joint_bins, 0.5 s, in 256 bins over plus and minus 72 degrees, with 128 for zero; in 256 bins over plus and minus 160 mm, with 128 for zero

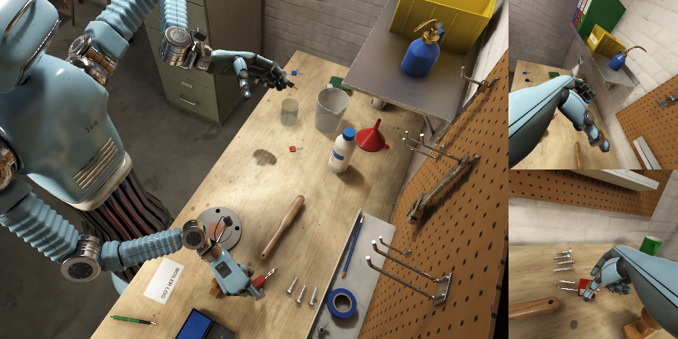R joints 28 10 -41 79 -22 -63 103, 598 -15 950, 27 42 -87, 84 -54 0, 22, tips 16 56 128, 16 120 128, 7 70 82, -9 63 71, -20 60 62. L joints -65 108 76 144 -137 77 -1, 441 335 1363, 83 -43 -35, -35 -90 28, 108, tips 16 -23 126, 25 -155 127, 7 -155 127, -11 -156 122, -28 -156 103. Torso joints 579. Camera 729 -254 2012, -26 47 -85, 88 48 0

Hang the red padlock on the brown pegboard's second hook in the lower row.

128 127 127 123 126 131 132 39 128 129 128 128 124 127 128 128 126 128 128 126 127 128 126 128 128 128 128 128 128 128 255 128 128 128 128 128 128 128 128 128 128 128 128 128 128 128 127
